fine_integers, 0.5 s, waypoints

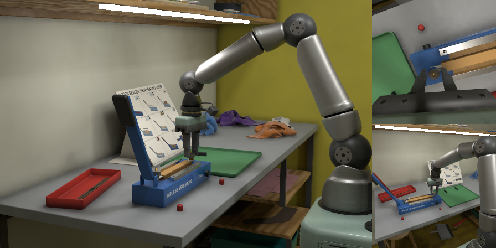R 524 30 94, 0 0 -100, 20 98 0, 33. Camera -116 1472 452, 41 -90 -17, -91 -42 1
52394,3038,9397,3125,31253,-45,3305

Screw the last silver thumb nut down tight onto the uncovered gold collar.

52333,3091,9289,7733,30447,-52,5
